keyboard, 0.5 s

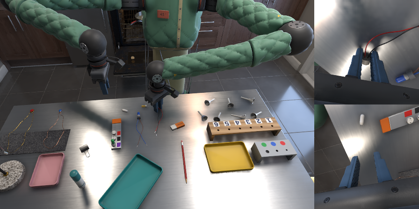R -220 561 618, 0 100 0, 2 0 -100, 28. L -6 694 627, 0 100 0, -72 0 -70, 16. Camera 708, -1 73 68, 100 2 0

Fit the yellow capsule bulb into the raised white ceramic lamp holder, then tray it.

L> a1 r87 s3 k1 e1 j4 x16
